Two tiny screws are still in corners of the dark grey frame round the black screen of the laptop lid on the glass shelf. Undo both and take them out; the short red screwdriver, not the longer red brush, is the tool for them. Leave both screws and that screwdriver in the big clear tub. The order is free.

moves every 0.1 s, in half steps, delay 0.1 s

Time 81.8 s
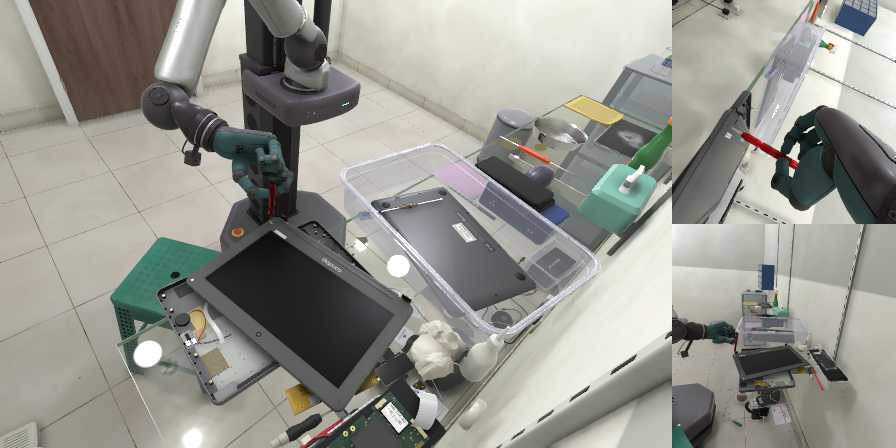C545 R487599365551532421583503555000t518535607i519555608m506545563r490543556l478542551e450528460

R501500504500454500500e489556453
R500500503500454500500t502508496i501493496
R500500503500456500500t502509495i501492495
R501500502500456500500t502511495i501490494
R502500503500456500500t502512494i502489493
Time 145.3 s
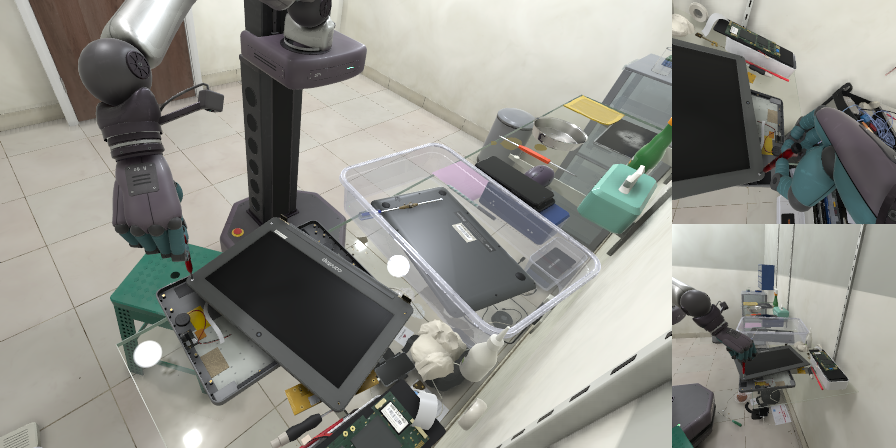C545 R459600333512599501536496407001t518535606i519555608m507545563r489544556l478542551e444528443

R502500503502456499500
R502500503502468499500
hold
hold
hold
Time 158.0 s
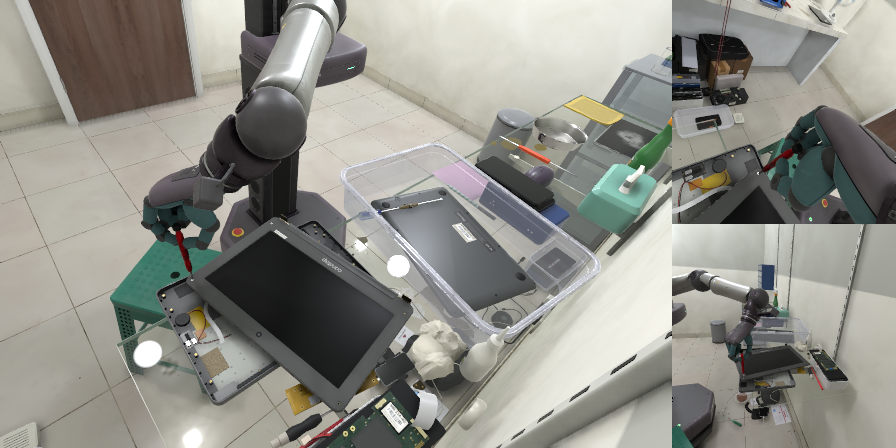C545 R458600335494599490402496518001t518535606i519555608m507545563r489544556l478542551e497542426

hold
hold
hold
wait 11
R500500503500486500500
R498500501500470500500
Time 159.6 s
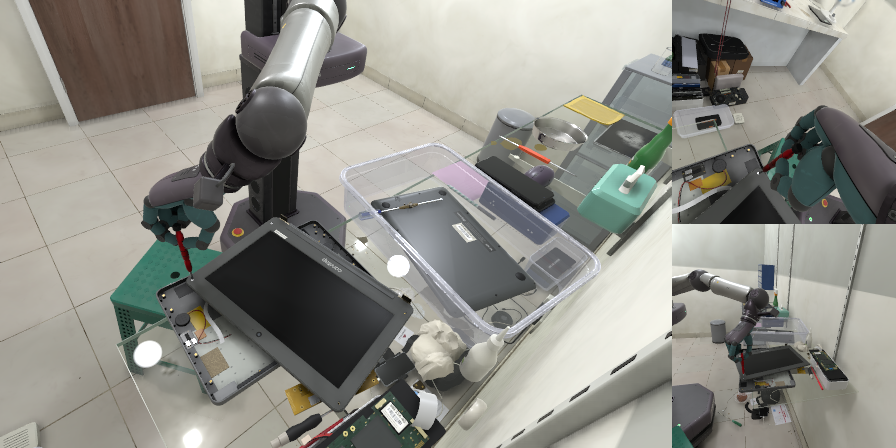C545 R458600335494599490402496517001t518535606i519555608m507545563r489544556l478542551e497542426

R498500501498458501500
R500500503498454501500e520424525
R500500503498454501500
R500500503500454500500
R500500500500454500500
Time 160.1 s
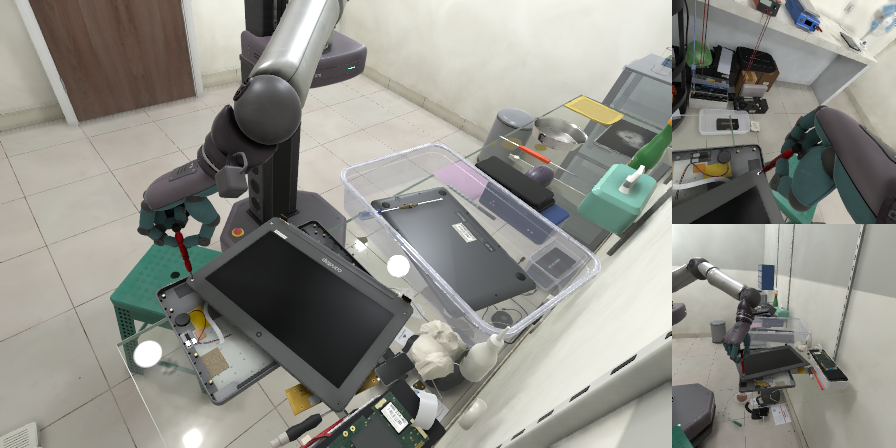C545 R458600334497599488401496490001t518535606i519555608m507545563r489544556l478542551e501529430

R500500500500452500500
R500500500498452501500
R498500501498452501500
R498500501500454500500
R498500501500454500500
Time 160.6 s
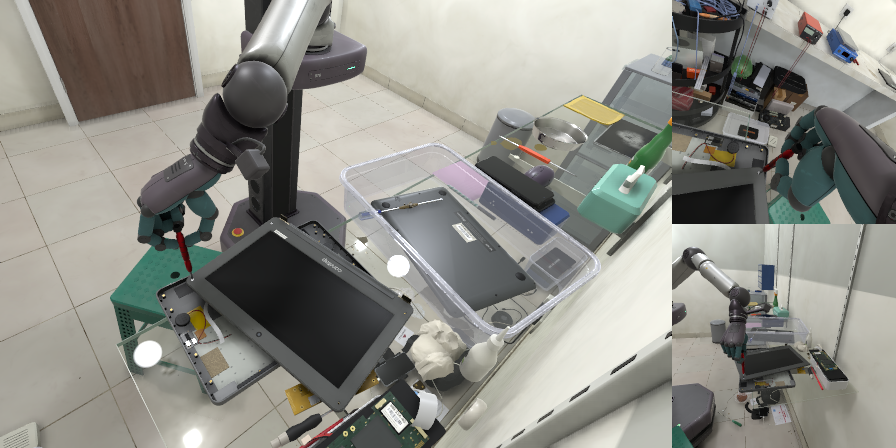C545 R458600334501599488410496458001t518535606i519555608m507545563r489544556l478542551e500519435

R497500500500454500500
R497500500500454500500
R497500500500454500500
R500500500499454498500
R500500500499454498500
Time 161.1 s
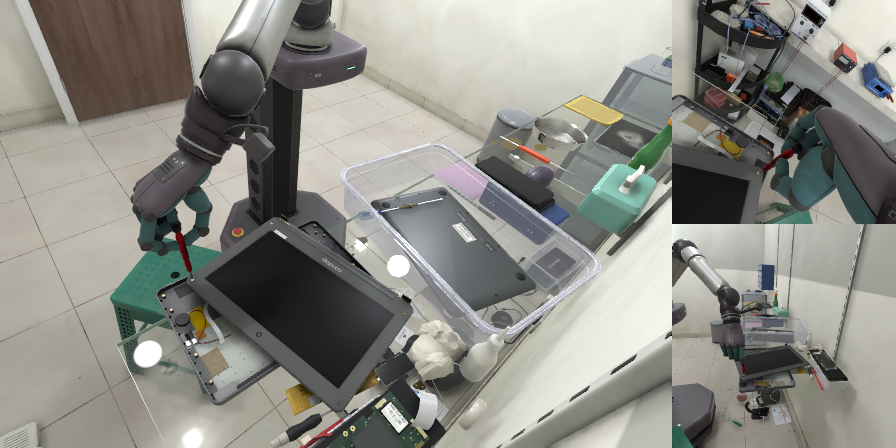C545 R458600334504599490428496431001t518535606i519555608m507545563r489544556l478542551e492513438

R500500500499454498500
R500500500500454500500
R498500501500454500500
R498500501500452500500
R498500501499452498500
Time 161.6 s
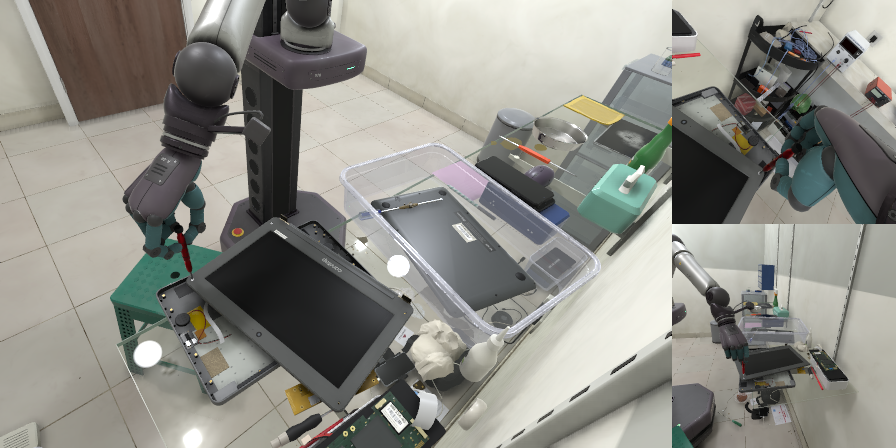C545 R458600333508599492453496412001t518535606i519555608m507545563r489544556l478542551e478509441

R499500498499452498500
R500500500499454498500
R498500501500454500500
R498500501500454500500
R498500501500454500500
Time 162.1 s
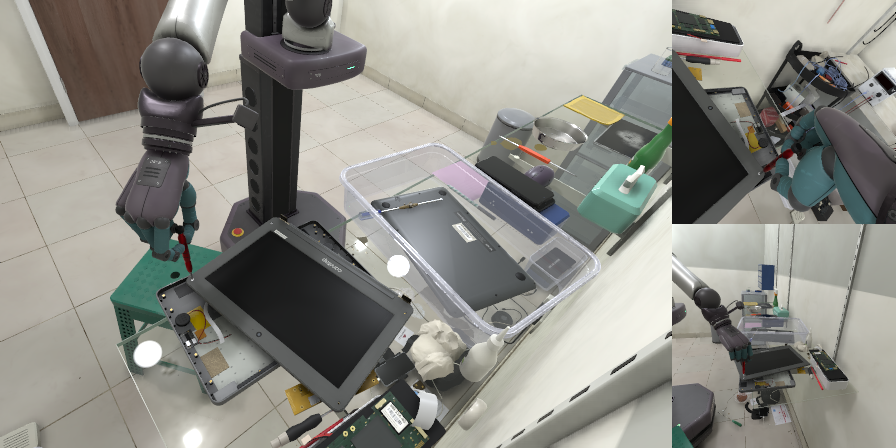C545 R459600333510599494485496401001t518535606i519555608m507545563r489544556l478542551e460513444

R498500501499454498500
R498500501499454498500
R498500501499454498500
R498500501502452499500
R498500501502452499500
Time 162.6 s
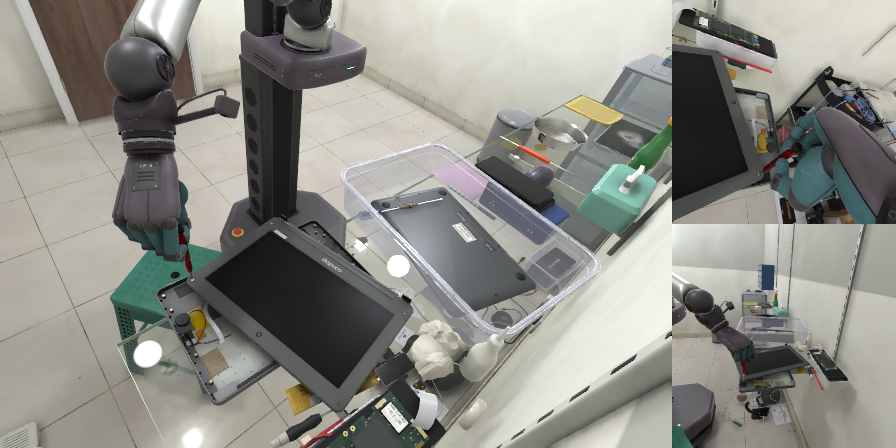C545 R459600333511599497517495402001t518535606i519555608m507545563r489544556l478542551e447522445

R498500501502452499500
R500500503499454498500
R501500502499454498500
R502500503499456498500
R502502503500468500500
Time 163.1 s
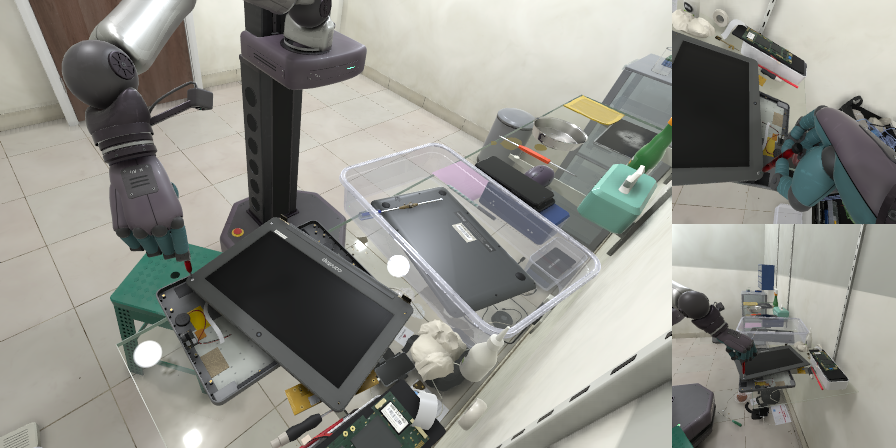C545 R459600332512599501548495412001t518535606i519555608m507545563r489544556l478542551e443534442

hold
hold
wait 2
R500498503
R500496503
R500494503
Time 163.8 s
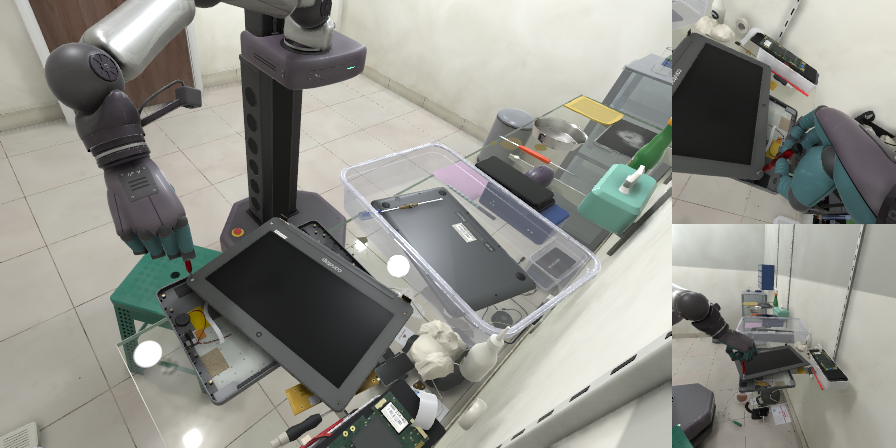C545 R459600332511599502557495418001t518535606i519555608m507545563r489544556l478542551e444539439

R500490503500506500500
R499490506499530498500
R497490510497558500500
R497494512497584500500
R497498512497596500500
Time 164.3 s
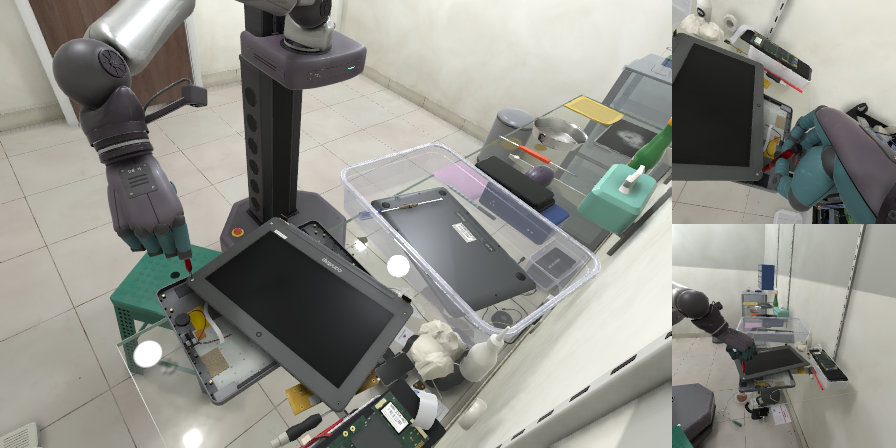C545 R459599332512599501546495412001t518535606i519555608m507545563r489544556l478542551e443534442

R500500510497602500500
R499500508497604500500
R496496505498604501500e680420477
R495492504498604501500
R497492502498604501500
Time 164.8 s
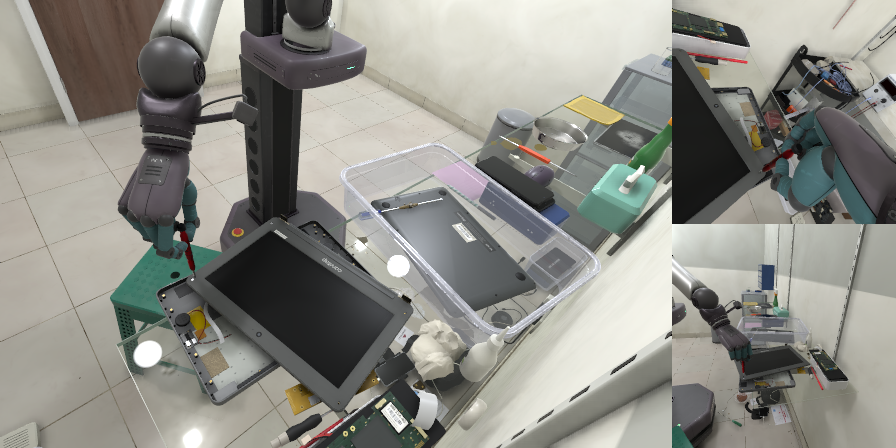C545 R459600334510599493479495402001t518535606i519555608m507545563r489544556l478542551e462511444

R500490503498606501500
R501490502498606504500
R502490503498606504500
R505492504500606503500e589582459
R507494502500606503500e552598452
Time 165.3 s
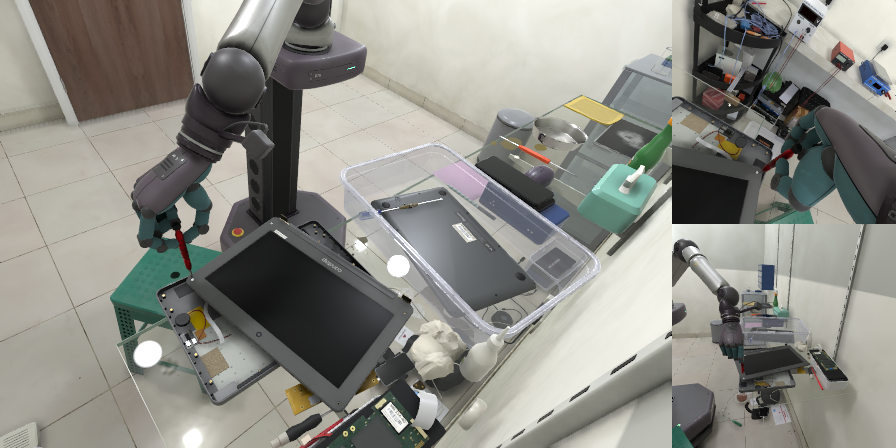C545 R457599334503599488420495441001t518535606i519555608m507545563r489544556l478542551e496513438

R507496502501598502500
R508500504501584502500
R508502504503574500500
R506502505503558500500
R505504506
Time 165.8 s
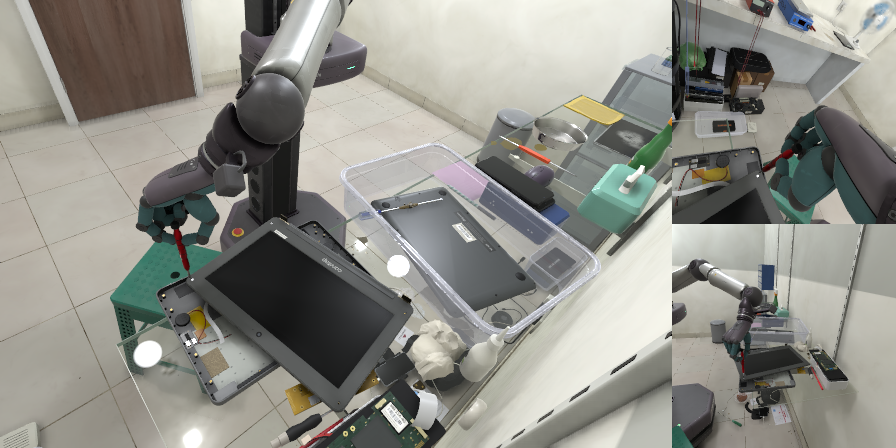C545 R458599334495599489400495502001t518535606i519555608m507545563r489544556l478542551e501533429

R503504508500518500500
R502502506500506500500
hold
hold
hold
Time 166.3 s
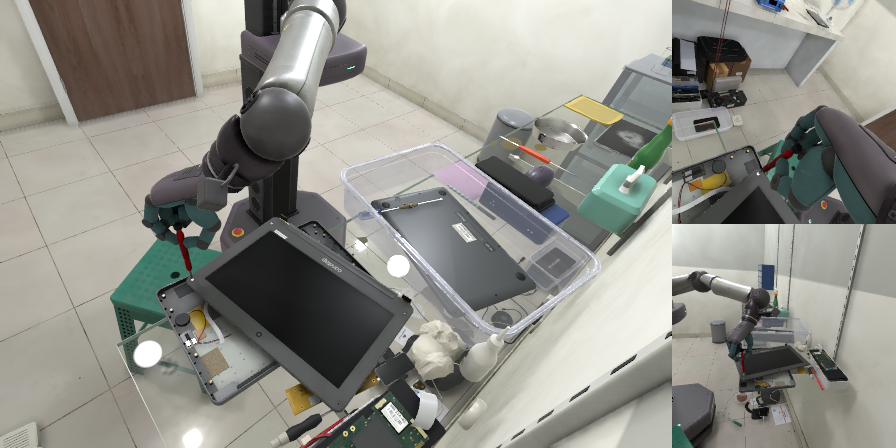C545 R458599335492599490402494518001t518535606i519555608m507545563r489544556l478542551e497543426

hold
R501498504
hold
R501500504
R501500504
R501502504
hold
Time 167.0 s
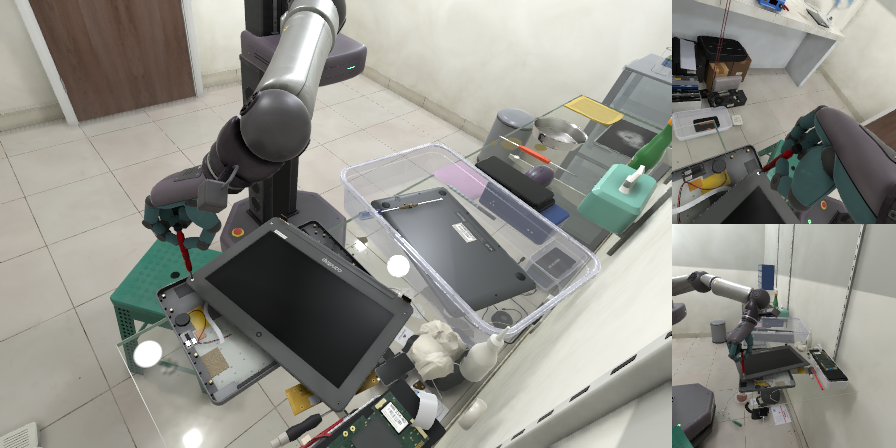C545 R458600335493599491402494518001t518535606i519555608m507545563r489544556l478542551e497543426

hold
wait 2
R500496503
R500494503
R501494502
hold
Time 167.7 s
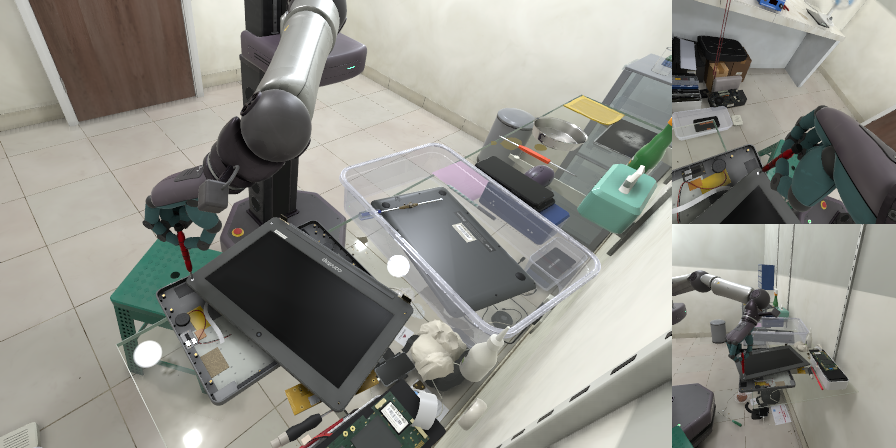C545 R458600335493599491402494518001t518535606i519555608m507545563r489544556l478542551e497543426

hold
R501500504
hold
hold
R500500503
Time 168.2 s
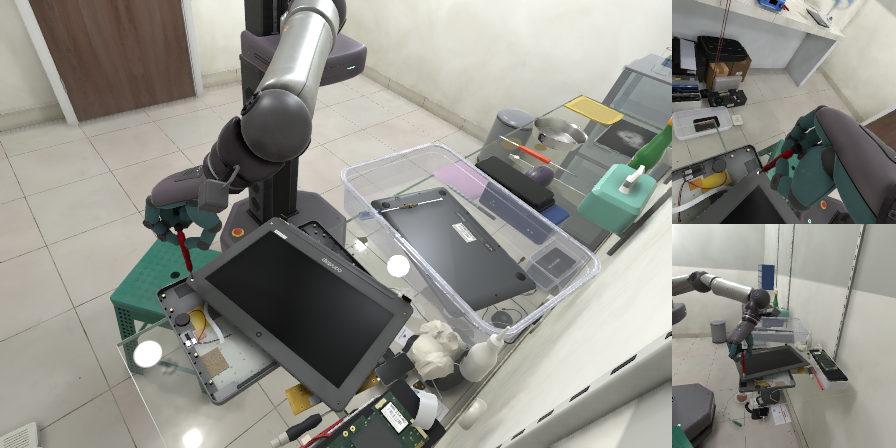C545 R458600335493599491402494518001t518535606i519555608m507545563r489544556l478542551e497543426

hold
R500500503
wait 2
R500500503500486500500
R500500503500470500500
R500498503500458500500
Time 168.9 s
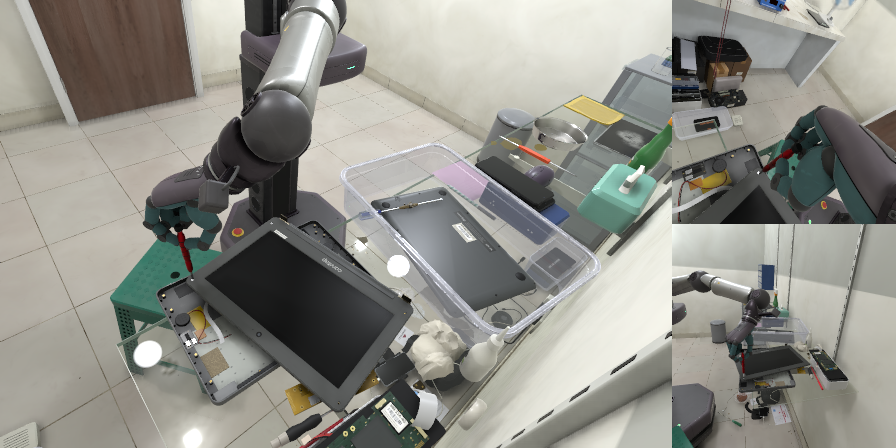C545 R458600334493599490402494516001t518535606i519555608m507545563r489544556l478542551e497542426

R500498503500454500500
R500500503500454500500
R497500502500454500500
R500500503498454501500
R500500503498454501500
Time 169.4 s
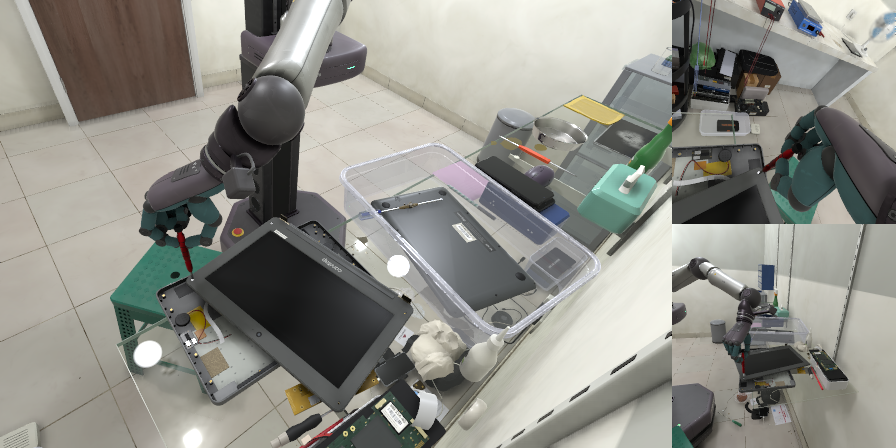C545 R458600334496599489401495486001t518535606i519555608m507545563r489544556l478542551e503528431

R500498503498454501500
R498498501500452500500
R498500501500452500500
R498500501500454500500
R498500501499454498500
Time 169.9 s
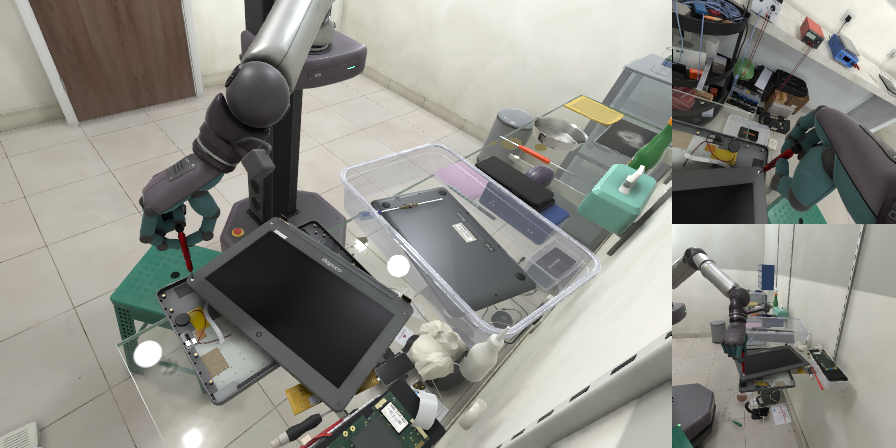C545 R458600334500599488411494455001t518535606i519555608m507545563r489544556l478542551e501518436

R498500501499454498500
R498500501499454498500
R498500501500454500500
R500500500500454500500
R500500500500452500500
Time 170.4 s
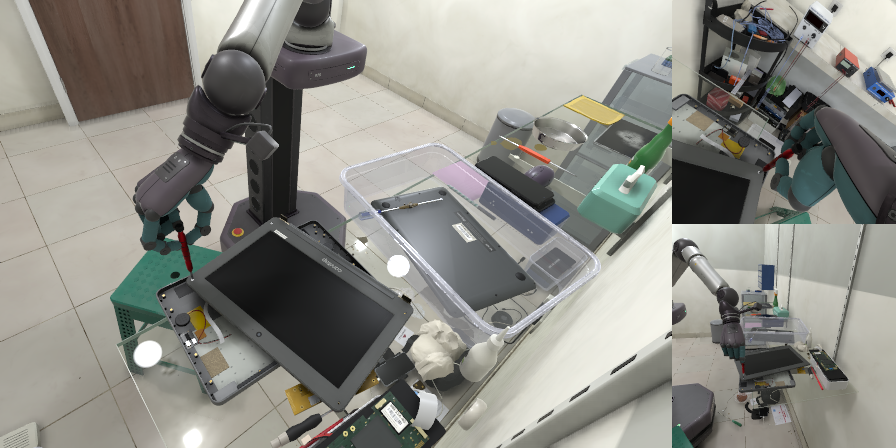C545 R458600334504599489430495429001t518535606i519555608m507545563r489544556l478542551e492511439

R500500500500452500500
R498500501499454498500
R498500501499454498500
R498500501499454498500
R498500501500454500500
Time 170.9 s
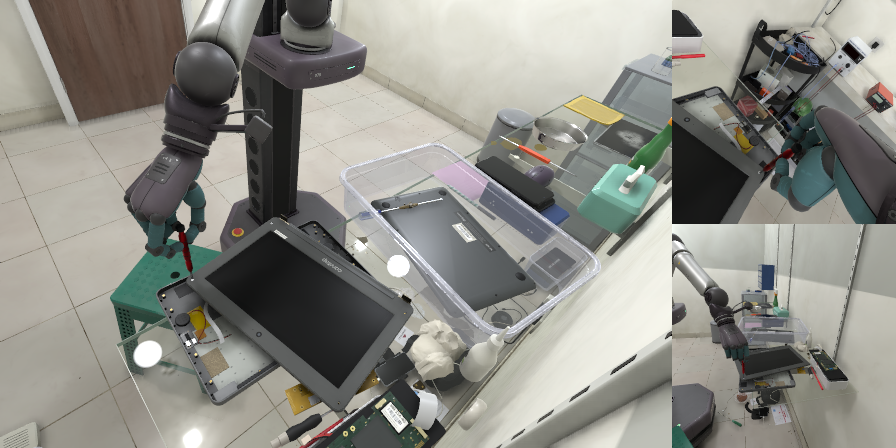C545 R458600334507599490456494410001t518535606i519555608m507545563r489544556l478542551e476509442

R498500501500454500500
R498500501500454500500
R498500501499452498500
R498500501499452498500
R498500501499454498500
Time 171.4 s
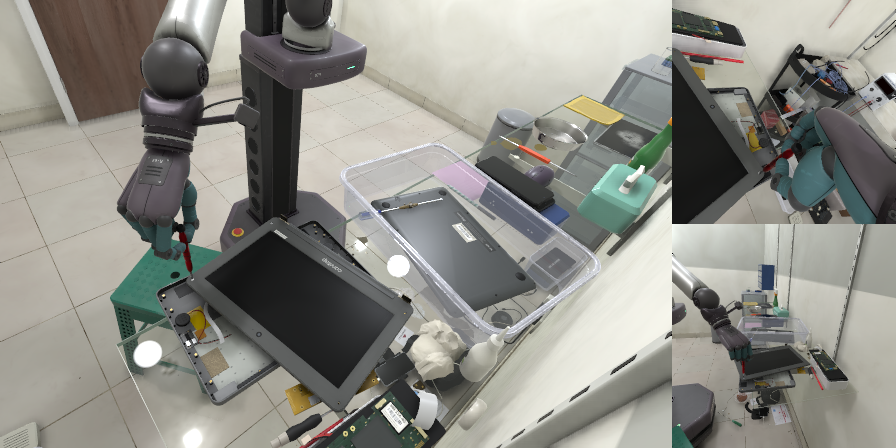C545 R459600333509599493488494401001t518535606i519555608m507545563r489544556l478542551e458513445

R498500501500454497500
R498500501500454497500
R498500501502454499500
R498500501500454500500
R500500503500452500500e470568488
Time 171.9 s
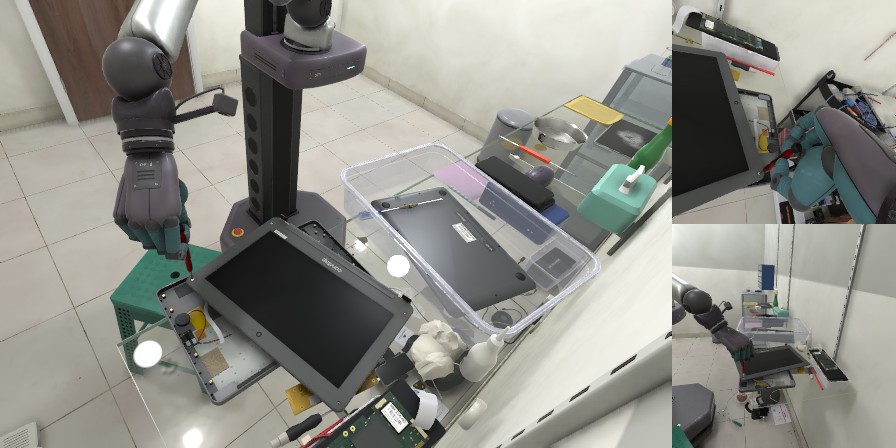C545 R459600333512599497520494402001t518535606i519555608m507545563r489544556l478542551e444523445

R500500503499452498500
R498500501499454498500
R500500503499456498500
R501500502500468500500
hold
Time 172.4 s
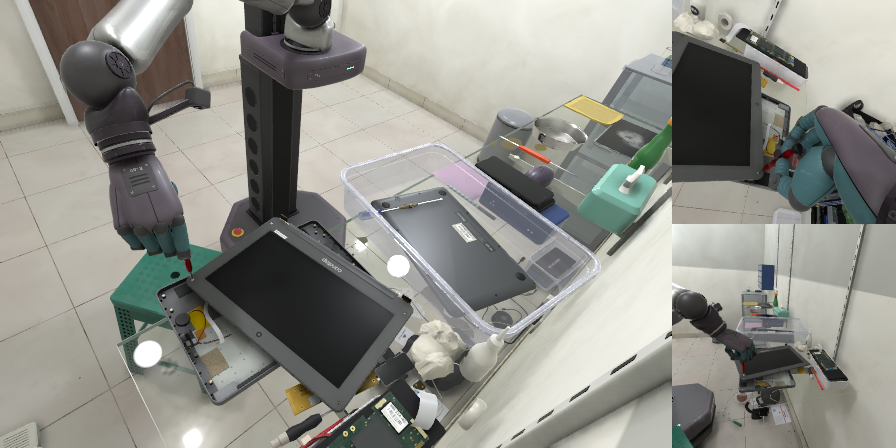C545 R459600333512599500550494414001t518535606i519555608m507545563r489544556l478542551e441536442

hold
hold
hold
R501498504
R501496504
R500492503
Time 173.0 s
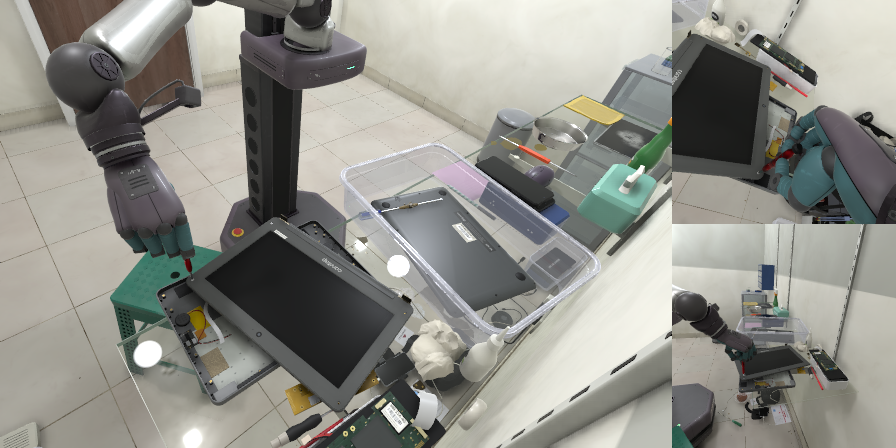C545 R459600333512599501557494418001t518535606i519555608m507545563r489544556l478542551e442539440

R500490503500506500500
R500490503501532502500
R501492507501564502500
R500496510501590502500
R500498510500602500500
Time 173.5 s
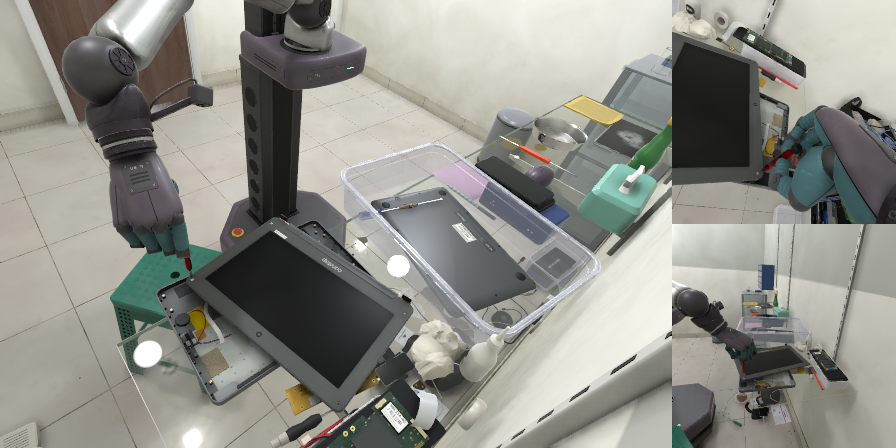C545 R459599333511599500540495408001t518535606i519555608m507545563r489544556l478542551e441533443

R499500508500604500500
R498500507498604501500
R496496505498606501500
R495492504498606501500
R497490502498608501500
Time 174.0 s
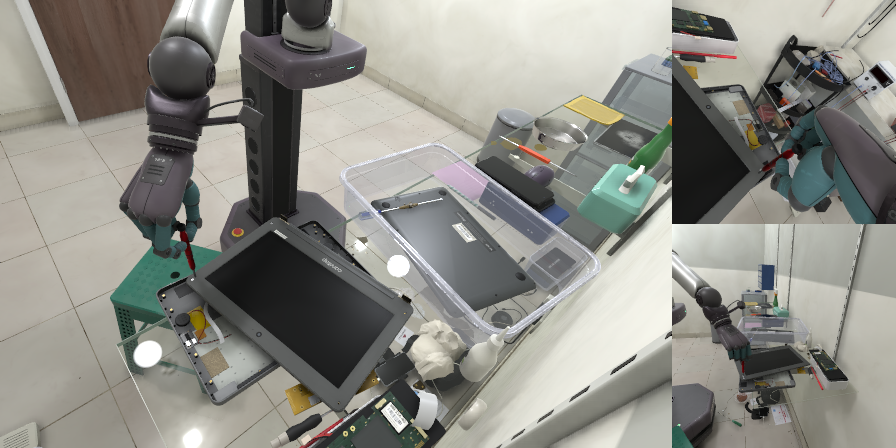C545 R459600334509599494469497405001t518535606i519555608m507545563r489544556l478542551e463511444

R498490501498606501500e673522465
R501490502498606504500e644546464
R502490503498606504500e609566461
R505494504500608503500
R506496505500606503500
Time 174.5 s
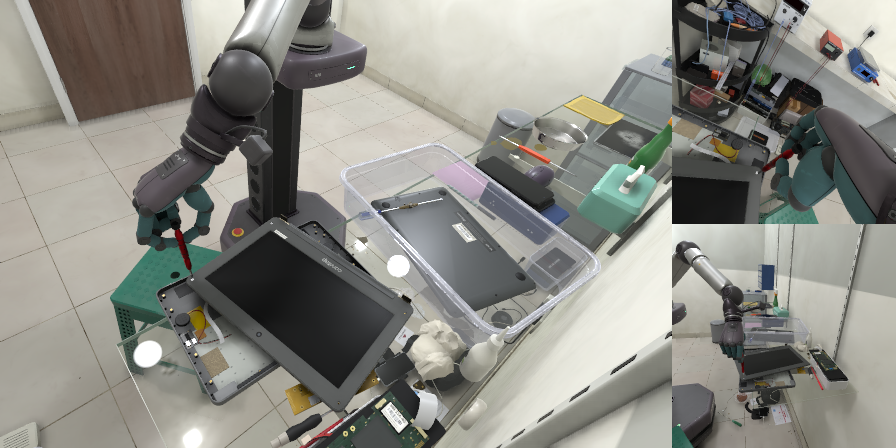C545 R457599334502599489413496450001t518535606i519555608m507545563r489544556l478542551e495514437

R508498504501594502500
R508500504501580502500
R508502504503570500500
R505502506503552500500
R505504506
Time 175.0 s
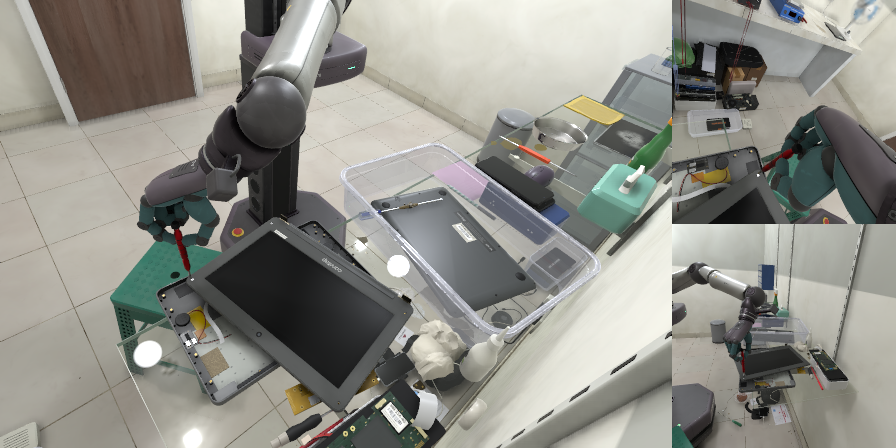C545 R458599334494599490400495509001t518535606i519555608m507545563r489544556l478542551e499534428

hold
R502502506
hold
hold
hold
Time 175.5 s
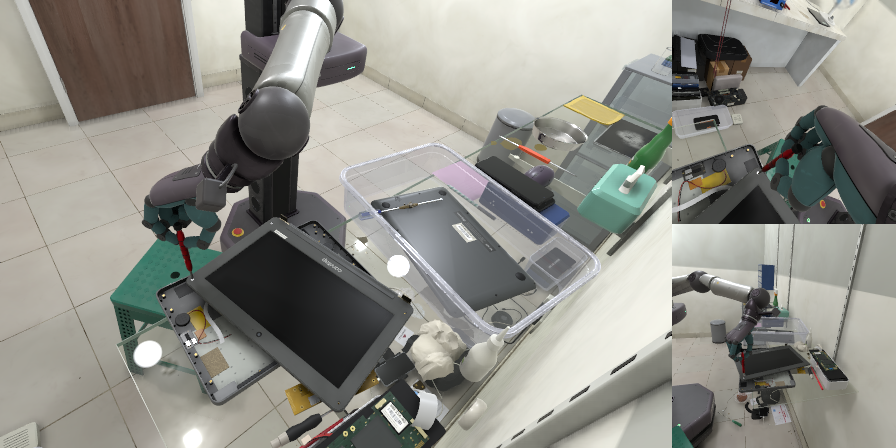C545 R458599335494599491402495517001t518535606i519555608m507545563r489544556l478542551e496543426

hold
hold
hold
R498500504
hold
R500502503
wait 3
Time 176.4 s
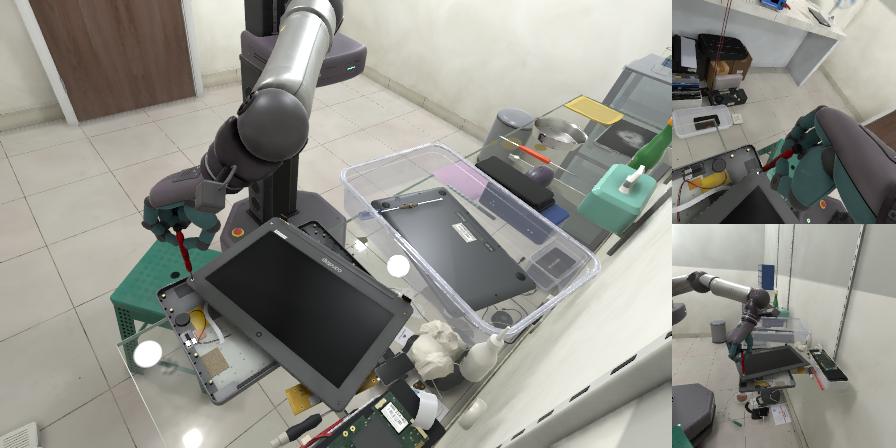C545 R458600335494599491402495517001t518535606i519555608m507545563r489544556l478542551e496543426

hold
R500500503500486500500
R500500503500472500500i501495498
R498500504500460500500
R500500503500454500500
R498500504500454500500
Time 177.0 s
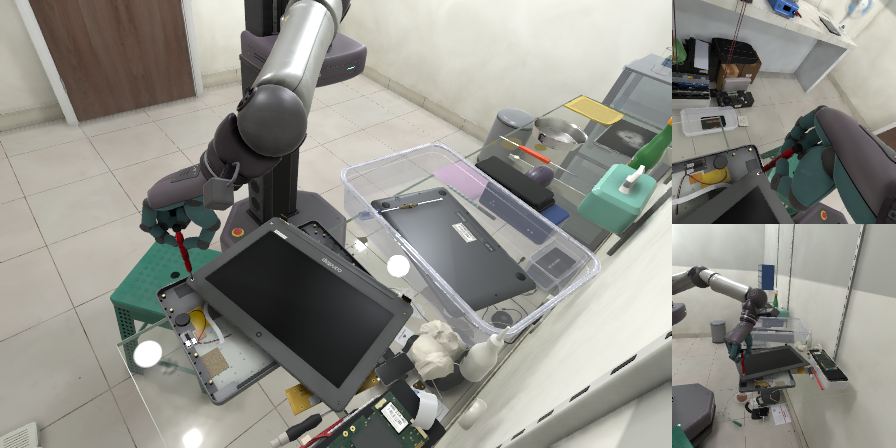C545 R458600334495599491400495506001t518535606i519555608m507545563r489544556l478542551e499536428

R500500503497452500500
R500500503497454500500
R500500500498454501500
R500500500500454500500
R500500500500452500500
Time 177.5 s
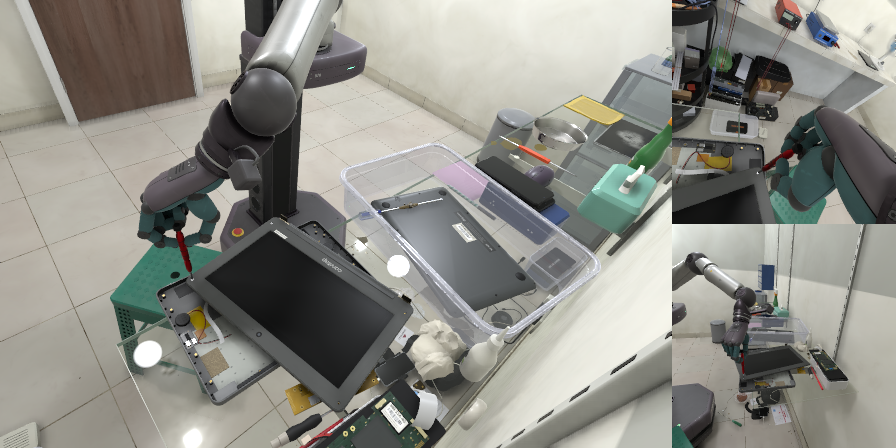C545 R458600334498599489404495474001t518535606i519555608m507545563r489544556l478542551e501523433

R498500501500452500500
R498500501500454500500
R498500501500454500500
R498500501500454500500
R497500500500454500500
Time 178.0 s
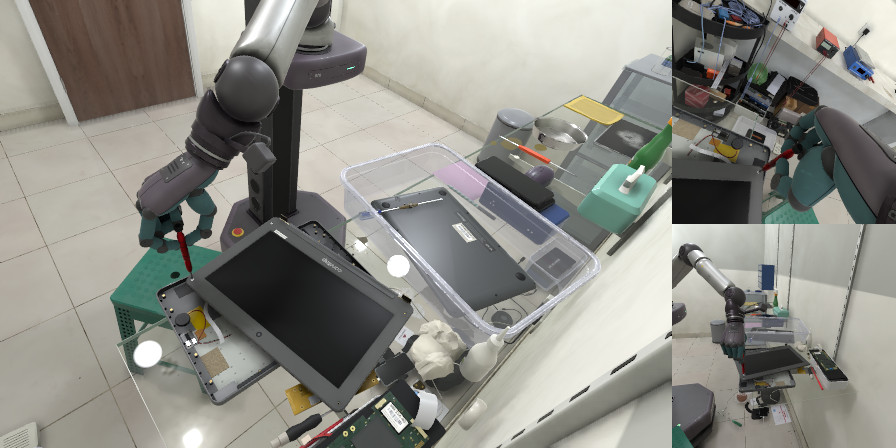C545 R458600334502599489417496444001t518535606i519555608m507545563r489544556l478542551e497515437

R498500501500454500500
R497500500499454498500
R498500501499452498500
R497500500499452498500
R498500501500454500500
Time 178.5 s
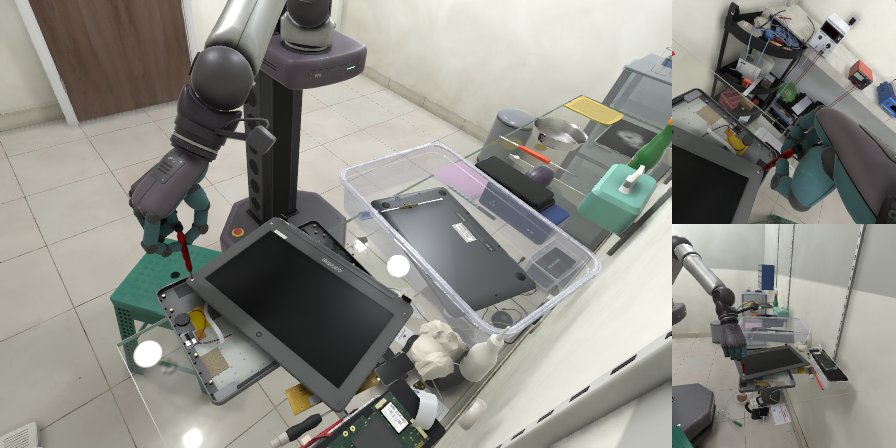C545 R458600334505599490440496420001t518535606i519555608m507545563r489544556l478542551e485510440

R498500501500454500500
R500500500500454500500
R497500500499454498500
R497500500499454498500
R497500500499454498500
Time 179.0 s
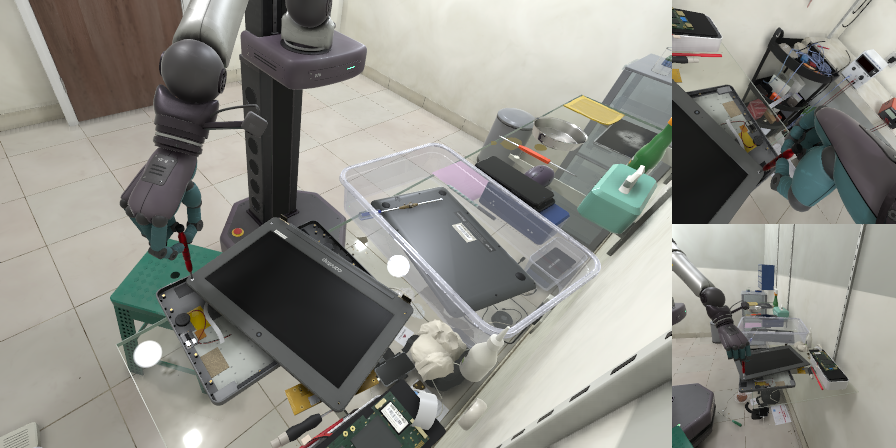C545 R458600333508599493469495405001t518535606i519555608m507545563r489544556l478542551e469510443

R498500501500452500500
R498500501500452500500e409550513
R497500502500452500500
R496500501499454498500
R496500501499454498500
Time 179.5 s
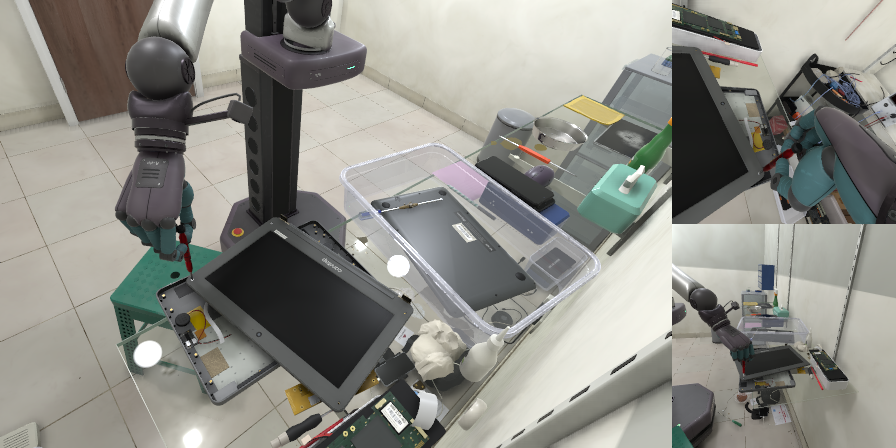C545 R459600333509599495501495400001t518535606i519555608m507545563r489544556l478542551e451517445

R498500501500454497500
R498500501502454499500
R498500501502454499500
R497500502500454500500
R498500504499454498500
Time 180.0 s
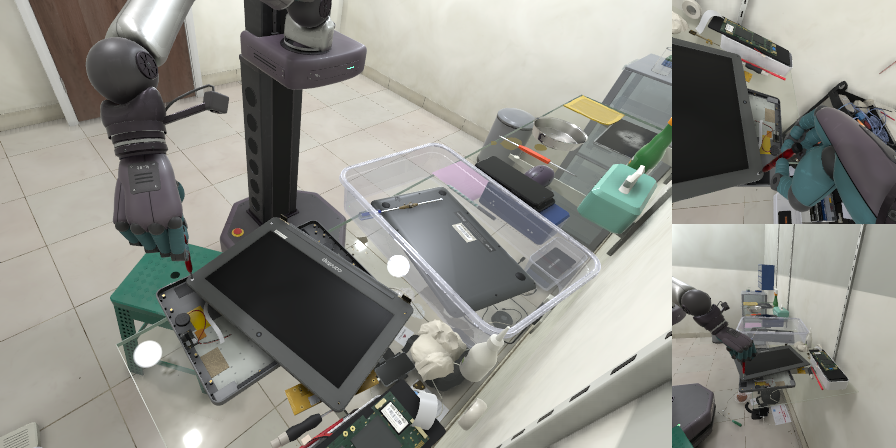C545 R459600333511599499533495406001t518535606i519555608m507545563r489544556l478542551e442529444

R500500503499456498500
R500500503500468500500
R500500503500482500500
hold
hold
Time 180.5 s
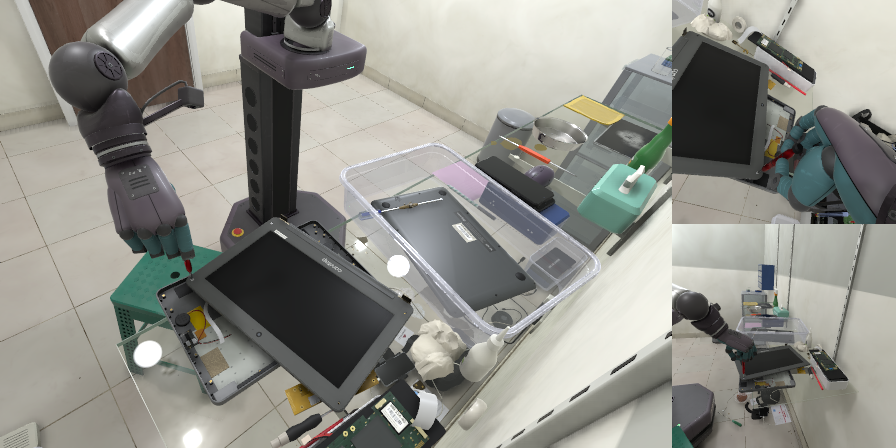C545 R459600333511599501556495417001t518535606i519555608m507545563r489544556l478542551e443538440

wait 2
R500498503
R500496503
R500494503
R500490503500506500500
R499490506501532502500
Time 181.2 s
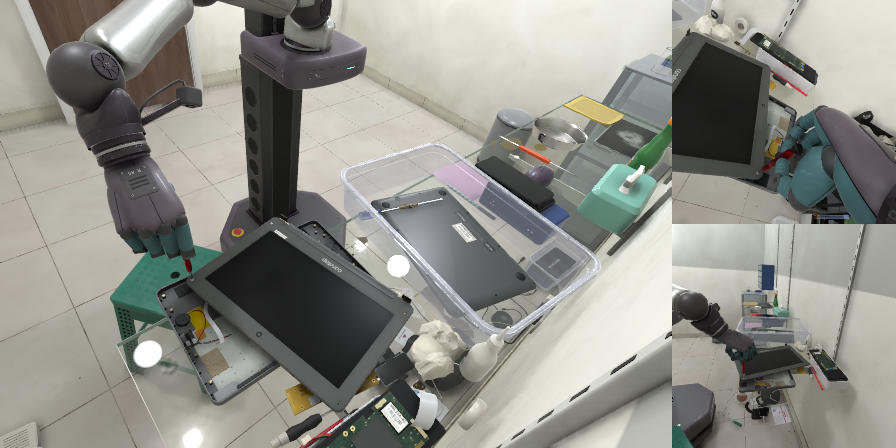C545 R459600333511599501557495418001t518535606i519555608m507545563r489544556l478542551e443539440

R497492510501564502500
R499496511500588503500
R499498511498600501500
R499498508498604501500
R498498507499606498500
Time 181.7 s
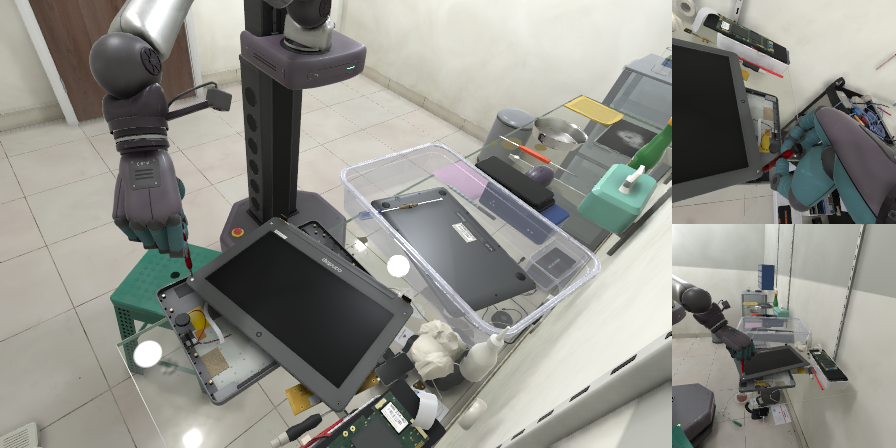C545 R459599333510600498520497402001t518535606i519555608m507545563r489544556l478542551e445523445

R496496505498606501500
R495492504498606501500
R498490504498606501500e685492465
R500488503498608501500e665522465
R501490502498608504500e639546463
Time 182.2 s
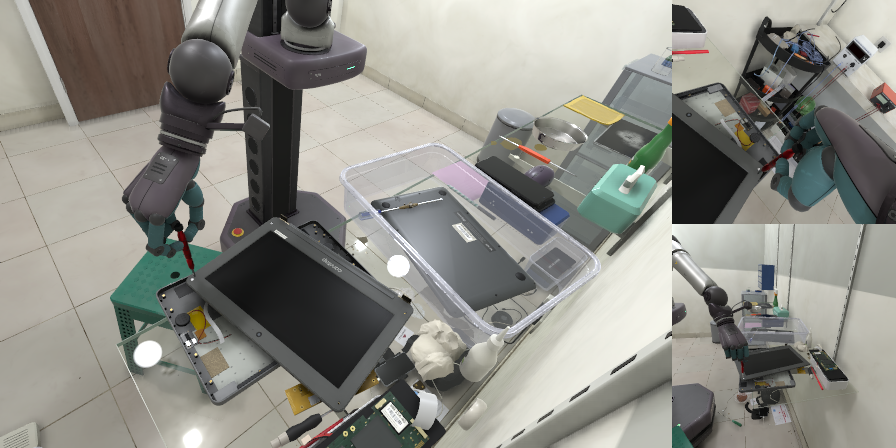C545 R458600334507600493449497414001t518535606i519555608m507545563r489544556l478542551e478509441

R502492503498608504500
R505494504500606503500
R505496504500604503500
R508498504501592502500
R508500504501578502500
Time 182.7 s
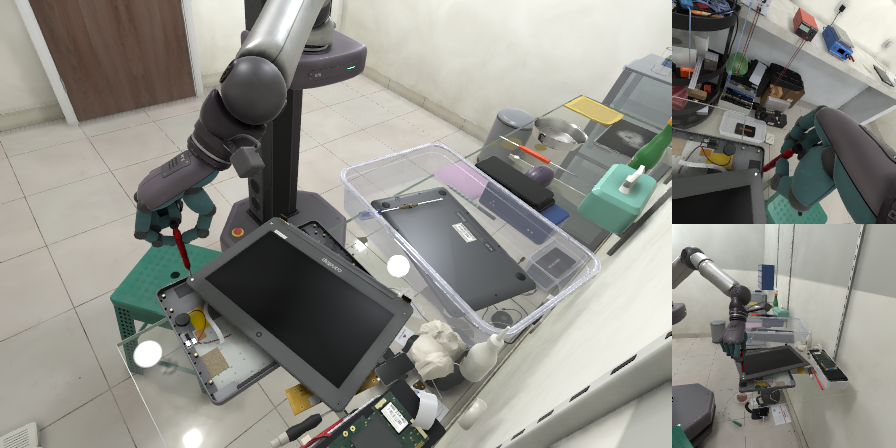C545 R457598334500599489404496471001t518535606i519555608m507545563r489544556l478542551e499521434

R508502504503566500500
R505502506502552499500
R502504506502534499500
R502504506
hold
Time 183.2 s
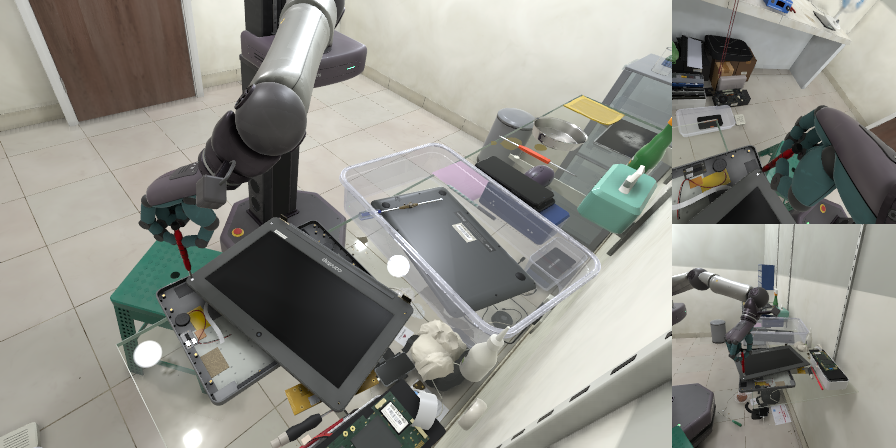C545 R458599334495599491401496515001t518535606i519555608m507545563r489544556l478542551e495542426

hold
hold
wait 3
R501500504
hold
R501500504
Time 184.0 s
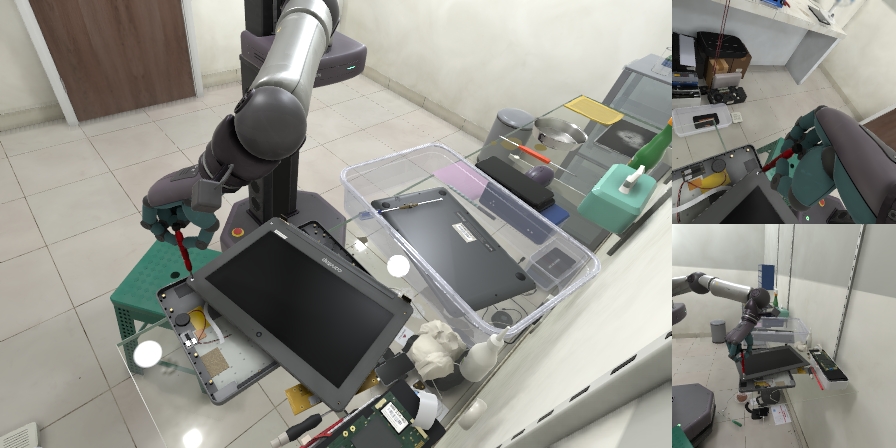C545 R458600335495600492402496518001t518535606i519555608m507545563r489544556l478542551e494544425

R500500503
hold
R500500503
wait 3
R501496504
R501494504
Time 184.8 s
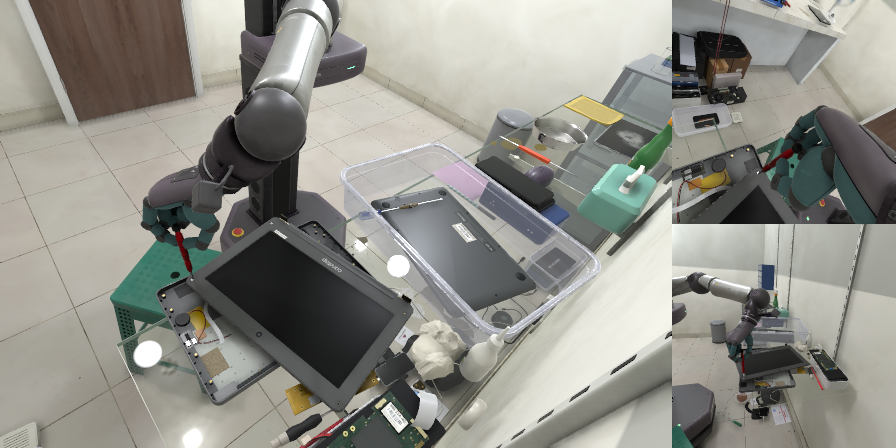C545 R458600335495600492402496518001t518535606i519555608m507545563r489544556l478542551e494544425

R506494501
R509494498
R508498497
R504502499
hold
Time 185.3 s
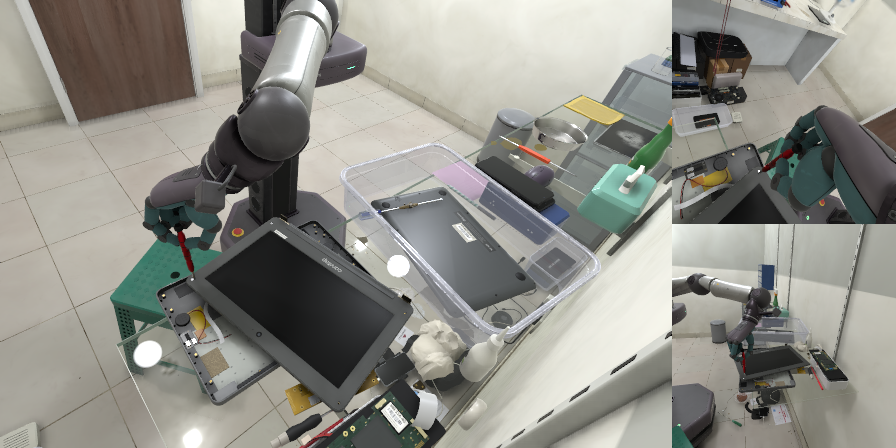C545 R459599334495600492402496518001t518535606i519555608m507545563r489544556l478542551e494546425

hold
R499500506
hold
hold
hold
